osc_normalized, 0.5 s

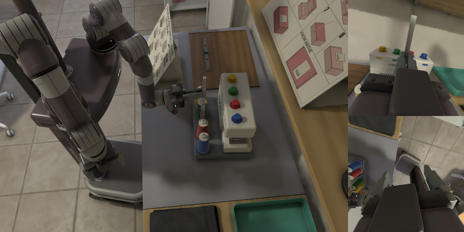R 247 -364 372, 0 0 -100, -77 -64 -1, 94. L 499 55 288, 97 17 18, 17 -99 0, 11. Base. Camera 569 -677 1226, -14 53 -83, 98 18 -5

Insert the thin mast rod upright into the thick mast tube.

[0.000, 0.000, 0.000, 0.000, 0.000, 0.000, -1.00, 0.000, 0.000, -0.076, 0.003, 0.001, 0.001, 0.99, 0.000, 0.000, 0.000]
